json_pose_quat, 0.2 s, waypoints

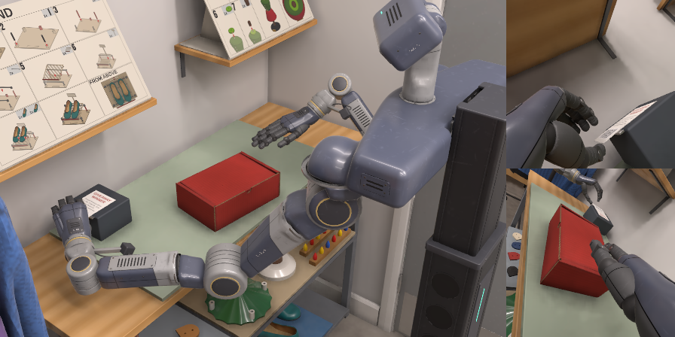R 470 -199 105, 13 22 -97, 48 84 26, 30, tips 55 104 74, 27 144 97, 5 154 102, -17 145 98, -40 121 88. L 702 360 104, 72 -44 -53, -45 28 -85, 26, tips 15 -26 125, 21 -67 126, 4 -67 126, -12 -68 121, -28 -70 109. Base. Camera -407 1090 1033, 52 -67 -53, -79 -61 0
{"right": {"position": [0.470, -0.199, 0.105], "rotation": [0.034, 0.257, 0.958, 0.126], "gripper": 0.030, "thumb": [0.055, 0.104, 0.074], "index": [0.027, 0.144, 0.097], "middle": [0.005, 0.154, 0.102], "ring": [-0.017, 0.145, 0.098], "little": [-0.040, 0.121, 0.088]}, "left": {"position": [0.702, 0.360, 0.104], "rotation": [0.236, -0.429, 0.763, -0.422], "gripper": 0.026, "thumb": [0.015, -0.026, 0.125], "index": [0.021, -0.067, 0.126], "middle": [0.004, -0.067, 0.126], "ring": [-0.012, -0.068, 0.121], "little": [-0.028, -0.070, 0.109]}, "base": [0.000, 0.000, 0.000]}

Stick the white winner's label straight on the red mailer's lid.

{"right": {"thumb": [0.056, 0.104, 0.074], "ring": [-0.017, 0.144, 0.098], "little": [-0.039, 0.123, 0.085]}, "left": {"position": [0.713, 0.353, 0.098], "rotation": [0.237, -0.429, 0.763, -0.422]}}
